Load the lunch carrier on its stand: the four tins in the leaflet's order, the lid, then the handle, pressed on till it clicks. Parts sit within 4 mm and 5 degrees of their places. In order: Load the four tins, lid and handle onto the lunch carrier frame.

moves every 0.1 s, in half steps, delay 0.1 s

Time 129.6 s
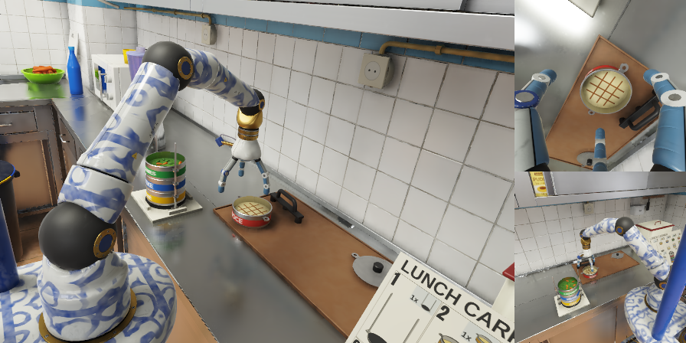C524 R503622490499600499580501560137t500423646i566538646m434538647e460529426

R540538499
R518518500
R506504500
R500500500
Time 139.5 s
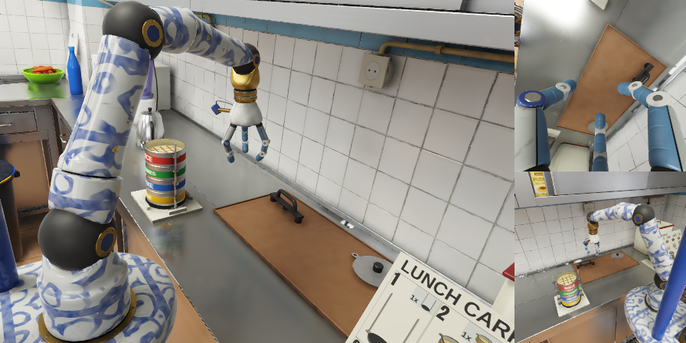C524 R504591476510599504581489558062t500454647i531518647m470518647e451514407

R604550448t500512500i495497500m504497500
R604550448502500496500t500506499i498499499m502499499e539516511
R605548447502500496500t500509497i486492495m514492495e542520511
R602548446502500496500t500503500i499499500m501500500
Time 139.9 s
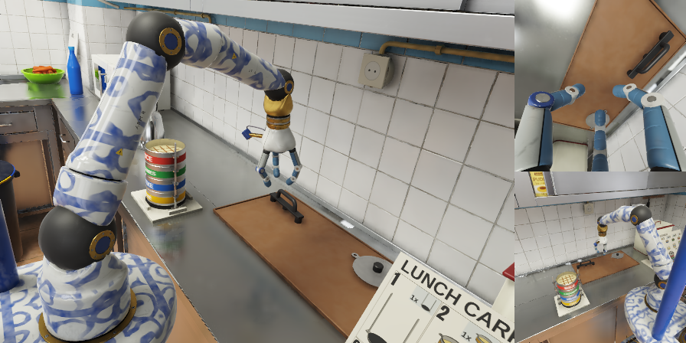C524 R527602464513599505580486558045t500466647i525515647m475514647e459516409

R605546447502500496500t500504501
R605546447t500500501i501501501m498501501
R605546447t500502501i503502501m497501501
R606544448500500497500t500501500i502501500m498501500
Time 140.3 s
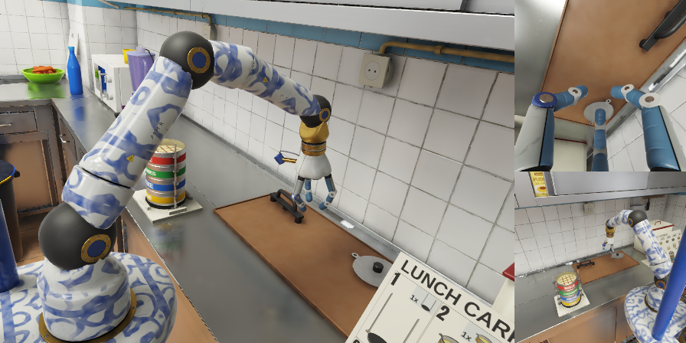C524 R550613452514599506580485558039t500470647i523513646m477513646e472523410

R606544448
R605544447502500496500
R602540449
R587534457
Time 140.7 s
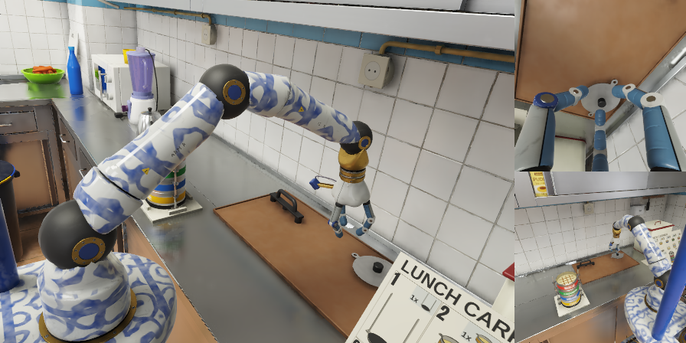C524 R573622440515599506580484558041t500471647i525514646m475514646e489534409

R570528464
R548518476
R532510485
R516506494
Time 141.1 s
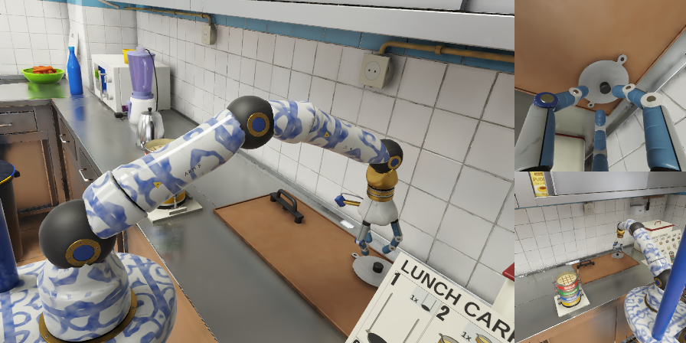C524 R587628433516599506580484558042t500471647i525514646m475514646e501546406

hold
hold
hold
R516518509
